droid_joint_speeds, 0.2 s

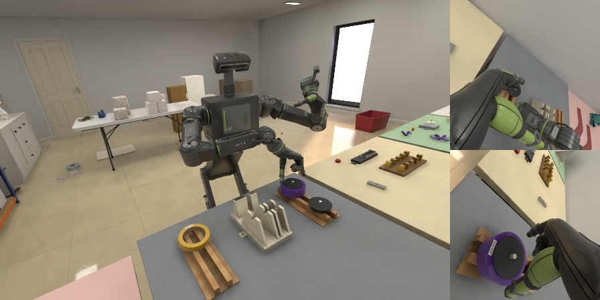R joints 77 20 -77 97 71 -60 -19, 488 69 102, 32 -1 -95, 3 100 -1, 67, tips 15 -9 124, 15 102 124, 6 43 74, -10 40 66, -22 39 60. L joints 47 54 -1 135 76 -87 123, 420 187 348, 34 -90 -28, -81 -43 39, 96, tips 15 12 123, 21 -106 124, 4 -106 125, -13 -107 122, -28 -104 102. Torso joints 402. Base. Camera 1112 -463 580, -86 33 -39, 38 92 -7

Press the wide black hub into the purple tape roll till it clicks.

[0.01, 0.01, 0.01, 0.02, 0.01, -0.01, 0.01, 0.30, 0.000, 0.000, 0.000, 0.000, 0.000, 0.000, 0.000, 0.000, 0.000, 0.000, 0.000, 0.000, 0.000, 0.000, 0.000, 0.00, 0.00, 0.00, 0.00, 0.00, 0.00, 0.00, 0.00, 0.000, 0.000, 0.000, 0.000, 0.000, 0.000, 0.000, 0.000, 0.000, 0.000, 0.000, 0.000, 0.000, 0.000, 0.000, 0.000, 0.000, 0.000, 0.00]
